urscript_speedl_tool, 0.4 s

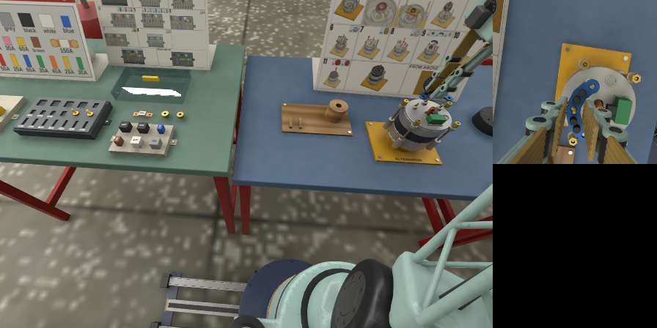R 563 432 533, 0 100 0, -7 0 -100, 23. Base. Camera 1443, 0 85 53, 100 0 0

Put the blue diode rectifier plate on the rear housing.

speedl(in_tool([0.000, 0.000, 0.023, 0.00, 0.00, 0.00]), a=5)
rq_move(235)
set_base([0.000, 0.000, 0.000])
